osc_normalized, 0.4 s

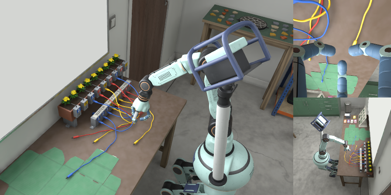R 394 104 118, 10 16 -98, -87 49 -1, 27, tips 0 -22 132, 19 10 133, -18 11 132. Base. Camera -55 1090 1228, 29 -70 -65, -89 -44 8

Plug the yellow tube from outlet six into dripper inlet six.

[-0.211, 0.131, -0.458, -0.061, 0.029, 0.317, 0.62, 0.000, 0.000, 0.000, 0.000, 0.000, 0.000, 0.000, 0.000, 0.000, 0.000, 0.000, 0.000]
